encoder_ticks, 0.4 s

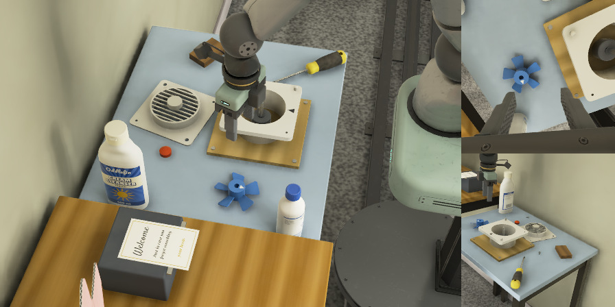R joints -19 19 7 113 -3 48 47, 448 193 908, 0 0 -100, -32 -95 0, 56. Torso joints 450. Camera 278 1111 1932, 13 -63 -77, -98 -20 0
1832,2268,2133,3337,2010,2589,2584,56,450

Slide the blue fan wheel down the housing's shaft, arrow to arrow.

1817,2328,2161,3334,1979,2536,2508,53,450
